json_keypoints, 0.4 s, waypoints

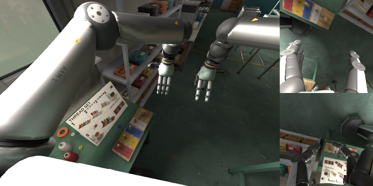R 606 -249 1221, 3 0 -100, -100 0 -3, 34, tips 0 -27 145, 23 103 129, 0 25 147, -23 102 130. L 608 -50 1220, 3 0 -100, 100 1 3, 126, tips 0 74 146, 23 -74 146, 0 -73 147, -23 -74 147. Base. Camera 134 11 1648, 65 11 -75, 16 -99 0
{"right": {"points": [603.1, -249.2, 1341.2, 633.3, -249.4, 1222.0, 579.7, -249.5, 1220.5], "thumb": [0.0, -26.7, 144.9], "index": [23.0, 103.0, 128.6], "middle": [0.0, 24.6, 146.6], "ring": [-23.0, 101.5, 130.2]}, "left": {"points": [605.1, -50.7, 1340.0, 681.3, -49.5, 1222.0, 535.2, -50.9, 1218.1], "thumb": [0.0, 74.1, 145.8], "index": [23.0, -74.1, 146.4], "middle": [0.0, -73.1, 147.1], "ring": [-23.0, -73.9, 146.8]}, "base": [0.0, 0.0, 0.000]}

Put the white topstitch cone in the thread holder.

{"right": {"points": [603.3, -249.4, 1341.0, 633.5, -249.8, 1221.8, 579.8, -249.8, 1220.3], "thumb": [0.0, -27.1, 144.6], "index": [23.0, 103.2, 128.2], "middle": [0.0, 25.0, 146.5], "ring": [-23.0, 102.9, 129.2]}, "left": {"points": [596.8, -40.0, 1324.0, 665.1, -32.7, 1205.7, 534.5, -45.3, 1202.4], "thumb": [0.0, 63.9, 145.0], "index": [23.0, -61.6, 146.7], "middle": [0.0, -62.1, 146.9], "ring": [-23.0, -62.0, 146.9]}, "base": [-0.1, 0.0, 0.000]}
